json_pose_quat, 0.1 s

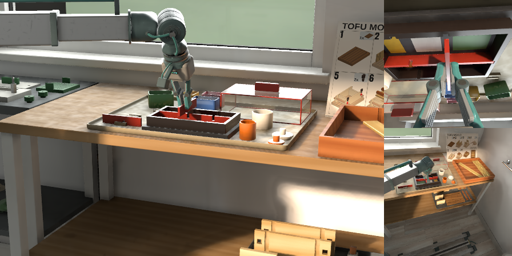R 484 -655 82, 39 0 -92, 0 100 0, 5. Base. Camera -1052 -1285 467, 90 36 -27, 37 -93 0
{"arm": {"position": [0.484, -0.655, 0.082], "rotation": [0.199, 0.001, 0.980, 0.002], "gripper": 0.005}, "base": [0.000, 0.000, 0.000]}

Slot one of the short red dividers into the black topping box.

{"arm": {"position": [0.484, -0.656, 0.081], "rotation": [0.219, -0.004, 0.976, 0.004], "gripper": 0.000}}
